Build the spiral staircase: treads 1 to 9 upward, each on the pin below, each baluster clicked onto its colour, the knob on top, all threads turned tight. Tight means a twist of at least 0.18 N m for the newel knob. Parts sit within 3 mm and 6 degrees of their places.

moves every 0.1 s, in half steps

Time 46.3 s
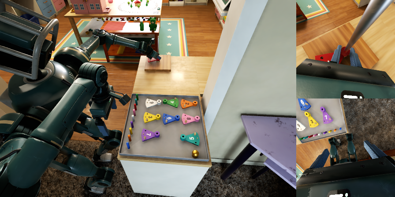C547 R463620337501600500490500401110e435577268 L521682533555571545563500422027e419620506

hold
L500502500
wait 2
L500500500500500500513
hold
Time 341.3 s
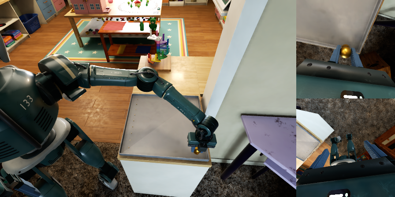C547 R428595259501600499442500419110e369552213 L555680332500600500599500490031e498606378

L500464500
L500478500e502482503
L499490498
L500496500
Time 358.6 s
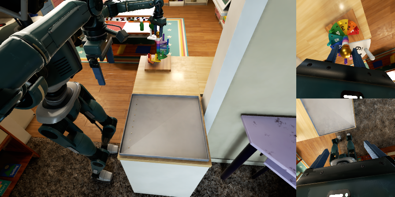C547 R465582361501600500489500401110e436539292 L519634531501600500426500567042e444583522

L500500500500390500500
L500500500500390500500
L500500500500390500500
L500500500501388502500
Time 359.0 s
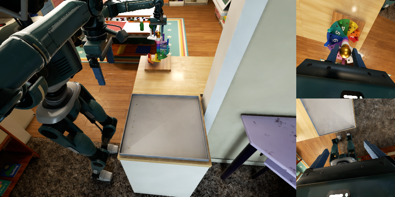C547 R465582361501600500489500401110e436539292 L519634531501600500400501493042e444583522

L500500500501388502500
L500500500500390500500
L500500500500390500500
L500500500500390500500
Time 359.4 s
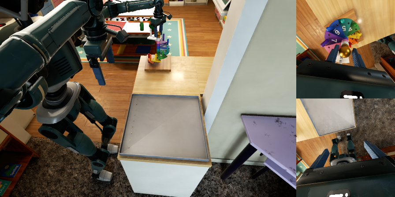C547 R465582361501600500489500401110e436539292 L519634531500600500437500422042e444584521

L500502500500390500500
L500500500500390500500
L500500500501390502500e500494500
L500500500501390502500
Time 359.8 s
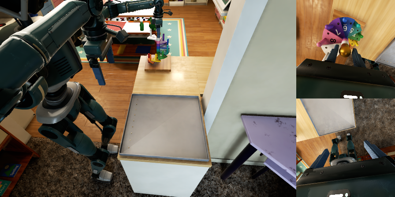C547 R465582361501600500489500401110e436539292 L519634531500600499513499401042e444584521

L500500500502390499500
L500500500500390500500
L500500500501388502500
L500500500501388502500
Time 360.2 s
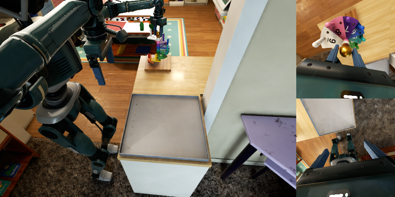C547 R465582361501600500489500401110e436539292 L519634531500600500581500442042e444584521

L500500500500390500500
L500500500500390500500
L500500500501390502500
L500500500501390502500
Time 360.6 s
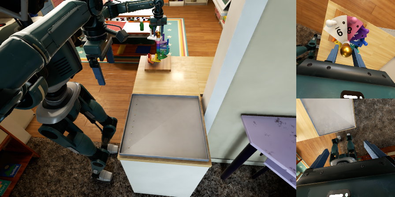C547 R465582361501600500489500401110e436539292 L519634531500600500598500519042e445584521

L500500500500390500500
L500500500500390500500
L500500500500390500500
L500500500501396502500
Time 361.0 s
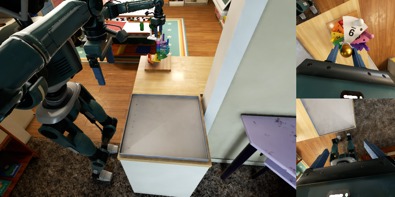C547 R465582361501600500489500401110e436539292 L519634531500600499554500584042e444585521

L500500500501434502500e497494500
hold
hold
L500500500500500500500
hold
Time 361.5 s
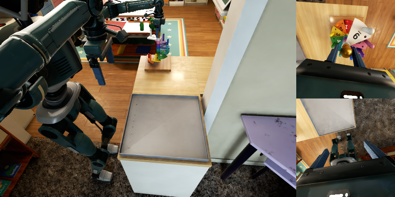C547 R465582361501600500489500401110e436539292 L519634531500600500528500596042e445584521

hold
L501498502
L502498503500500500460
L504500502500500500460
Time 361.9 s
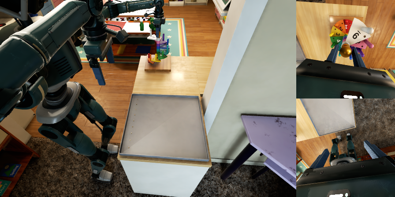C547 R465582361501600500489500401110e436539292 L519634532500600500527500596038e445584521

L503500500500500500460
L500500500500500500466
L500500500499504498500
L500502500500516500500
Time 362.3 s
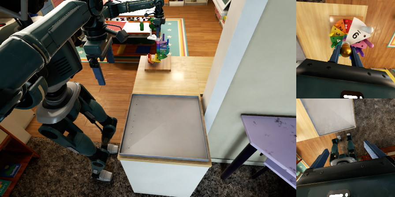C547 R465582361501600500489500401110e436539292 L519634532500600500528500596032e445584521

L500504500500534500500
L501504502500564500500
L501504502500592500500
L501504502500606500500
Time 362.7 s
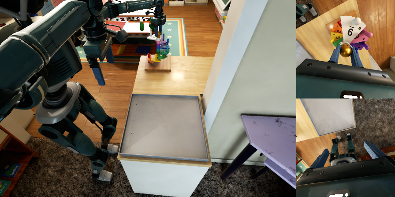C547 R465582361501600500489500401110e436539292 L519634532500600500573500568032e445584521

L501504502499608498500
L501504502499608498500
L501504502500608500500
L501504502500610500500
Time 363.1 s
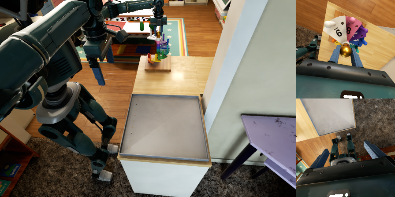C547 R465582361501600500489500401110e436539292 L519634531500600500600500496032e445584521

L501504502500610500500
L501504502500608500500
L502504503499608498500
L504504502499608498500
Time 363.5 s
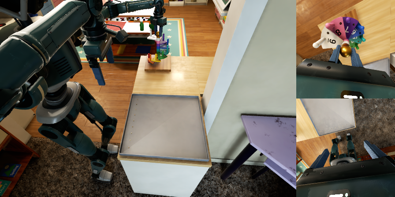C547 R465582361501600500489500401110e436539292 L519634532500600500567500426032e445584521

L504504502500608500500
L503504500499610498500
L503504500499610498500
L503504500499608498500e501492502
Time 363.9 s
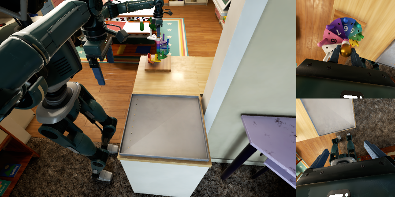C547 R465582361501600500489500401110e436539292 L519634532500600500494500400032e445584521

L503504500497608500500
L503502500497608500500
L503502500498610501500
L504502499498610501500
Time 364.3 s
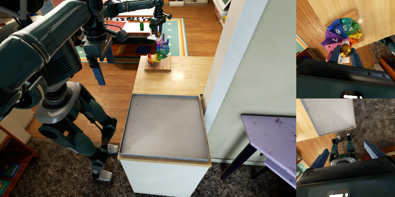C547 R465582361501600500489500401110e436538292 L519634532500600500431501427032e445583521

L503502498497608500500
L502502499497608500500
L502502499498610501500
L502502499500610500500
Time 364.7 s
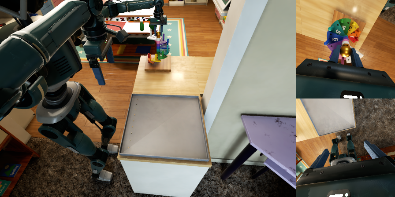C547 R465582361501600500489500401110e436538292 L519634532501600500400501508032e445583521

L502502499500608500500
L502502499498608501500
L502502499498608501500
L502502499500608500500
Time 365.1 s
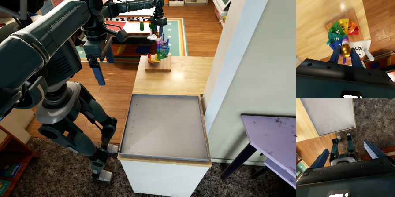C547 R465582361501600500489500401110e436538292 L519634532500600500436500577032e445583521

L502502499500600500500
L500502500500564500500
L500502500500524500500
hold
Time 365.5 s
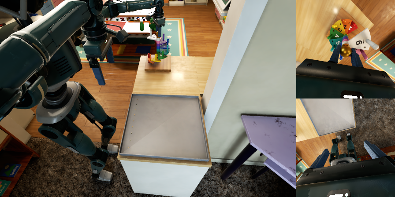C547 R465582361501600500489500401110e436538292 L519634532500600500469500595032e445583521

hold
L500502500500500500510
hold
hold
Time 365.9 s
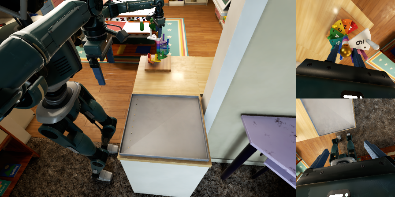C547 R465582361501600500489500401110e436538292 L520635532500600500469500595042e445583521

hold
L500500500500492500500
L500500500500456500500
L500500500500418500500
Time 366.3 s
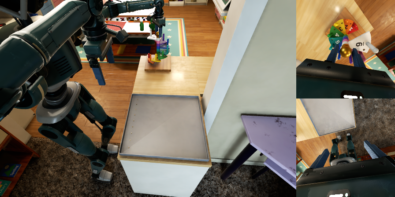C547 R465582361501600500489500401110e436538292 L519635532500600500450500586042e445584521

L500500500500398500500
L500500500500394500500e501496502
L500500500500394500500
L500498500500394500500
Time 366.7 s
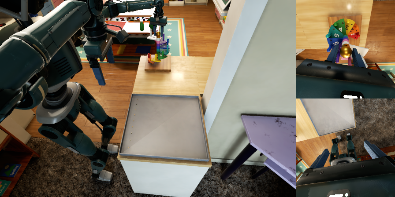C547 R465582361501600500489500401110e436539292 L519635532500600500404501527042e445583521

L500498500500394500500
L500500500501394502500
L500502500501394502500
L502500499500394500500
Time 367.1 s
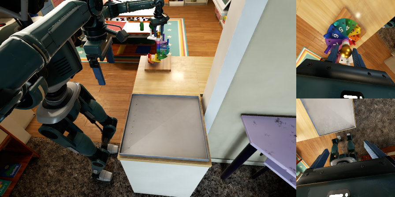C547 R465582361501600500489500401110e436539292 L519635532500600500413500451042e445584521

L500500500502394499500
L500500500501394502500
L500500500500394500500
L500500500500394500500
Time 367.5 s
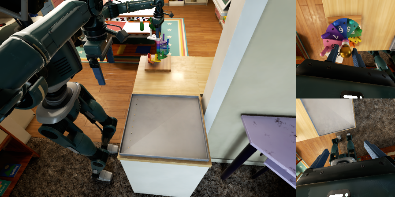C547 R465582361501600500489500401110e436539292 L520635532501600500473500404042e445584521

L498500501501394502500e496494501
L500500500501394502500
L501500502502394499500
L500500500500394500500
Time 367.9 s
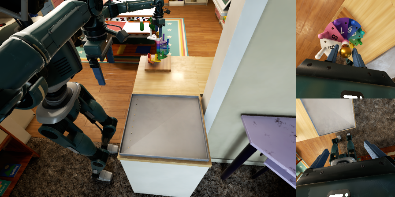C547 R465582361501600500489500401110e436539292 L520635532500600500540500408042e445584521

L500500500500394500500
L502500499501394502500
L500500500501394502500
L500500500500394500500
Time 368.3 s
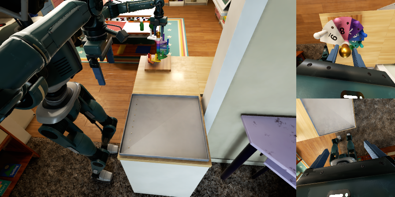C547 R465582361501600500489500401110e436539292 L520634532500600500596500472042e445584521

L498500501500394500500
L500500500500394500500
L500500500501394502500
L500500500501394502500
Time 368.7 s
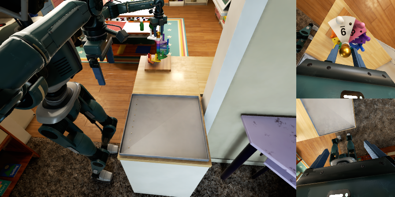C547 R465582361501600500489500401110e436539292 L519634532500600500588500548042e445585521

L500500500500394500500
L500500500500394500500
L500500500500394500500e498496501
L500500500501400502500
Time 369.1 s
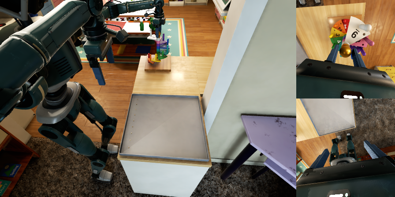C547 R465582361501600500489500401110e436539292 L519635532500600500529500596042e445585521

L500500500500436500500
L502500499500476500500
L500500500
hold
hold
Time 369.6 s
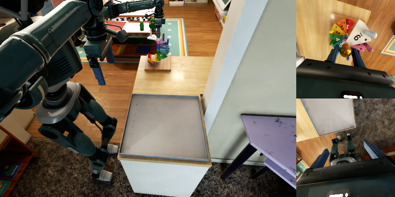C547 R465582361501600500489500401110e436539292 L520635532500600500510500599042e445584521

hold
L500498500500500500460
L502498499500500500460
L502498499500500500460
hold
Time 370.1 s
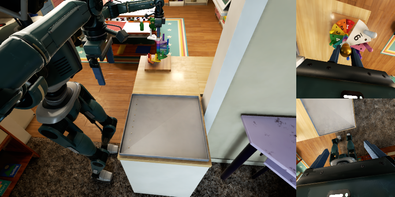C547 R465582361501600500489500401110e436539292 L520634532500600500510500599033e445584521

L500500500500502500500
L500502500500516500500
L500504500500536500500
L500504500500566500500
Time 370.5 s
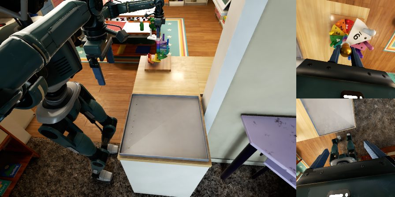C547 R465582361501600500489500401110e436539292 L520634532500600500523500597032e445584521

L500504500500594500500
L501504502499608498500
L501504502499612498500
L501504502500612500500
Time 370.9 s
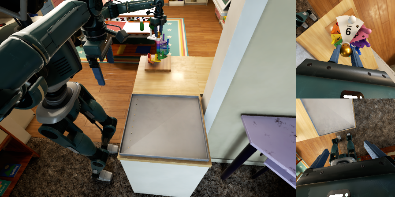C547 R465582361501600500489500401110e436539292 L519634531500600500582500557032e445585521

L501504502500612500500
L501504502500612500500
L502504503500612500500
L504504502499612498500
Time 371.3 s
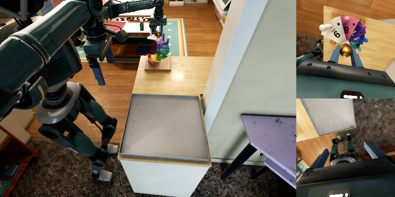C547 R465582361501600500489500401110e436539292 L519634531500600500598500479032e445585521

L504504502499612498500
L504504502499612498500e498494501
L504504502499612498500
L504504502499612498500
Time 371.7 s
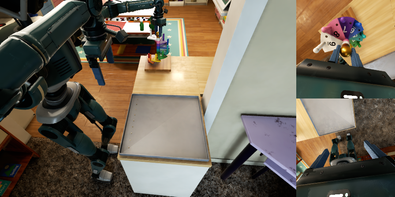C547 R465582361501600500489500401110e436539292 L519634532500600500551500414032e445584521

L506504501499612498500
L506504501497612500500
L506504501497612500500
L504504499497614500500
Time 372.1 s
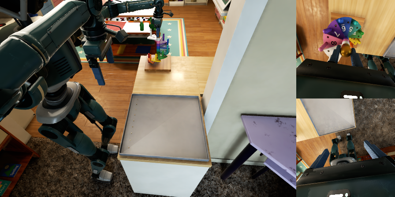C547 R465582361501600500489500401110e436539292 L519634532500600501482501402032e445584521

L504504499497612500500
L504504499497612500500
L504504499497612500500
L503504498497612500500
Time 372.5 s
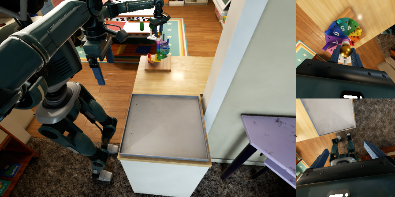C547 R465582361501600500489500401110e436539292 L519634532501600501411501455032e445584521

L503502498498612501500
L503502498498612501500
L503502498498612501500
L503502498498612501500e503494498
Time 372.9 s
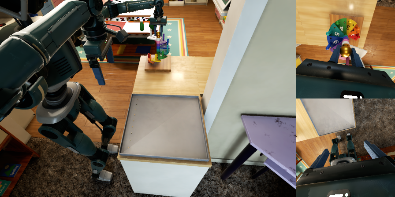C547 R465582361501600500489500401110e436539292 L519635532501600500406501534032e445584521

L503502498498612501500
L502502499500612500500
L502502499500604500500
L502502499500568500500
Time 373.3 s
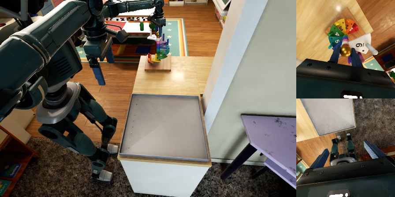C547 R465582361501600500489500401110e436539292 L520635532500600500459500591032e445583521

hold
hold
hold
L502502499500500500510
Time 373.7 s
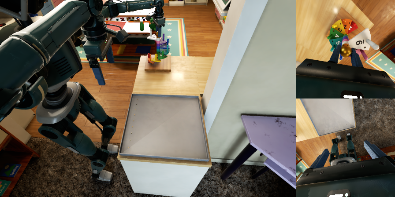C547 R465582361501600500489500401110e436539292 L520635532500600500469500595032e445583521

hold
L500502500
hold
L498500501500476500500
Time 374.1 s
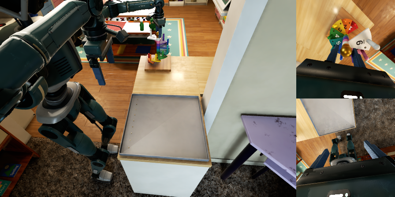C547 R465582361501600500489500401110e436539292 L520635532500600500469500595042e445583521

L500500500500436500500
L500500500500406500500
L500500500500394500500
L500500500500394500500
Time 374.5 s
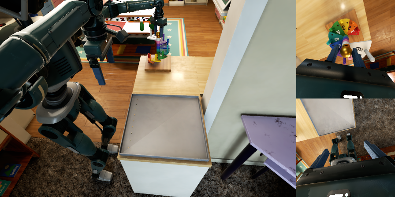C547 R465582361501600500489500401110e436539292 L520635532500600500421501561042e445584521

L500500500501394502500
L500500500501394502500
L500500500500394500500
L498500501500394500500e497494502
